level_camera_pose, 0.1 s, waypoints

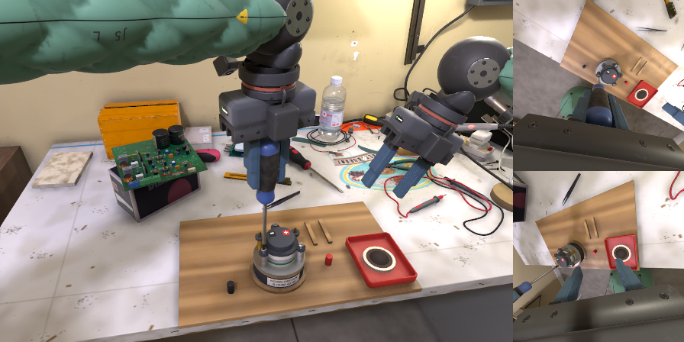R 218 338 465, -42 91 -7, 89 42 15, 60. L 15 269 390, 0 100 0, 89 0 46, 29. Camera 1261, 0 56 83, 100 -1 0
R554585366458591493589542515060 L504567348500600500589500546029

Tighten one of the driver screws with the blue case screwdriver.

R555584366 L504568348500600500597500477000
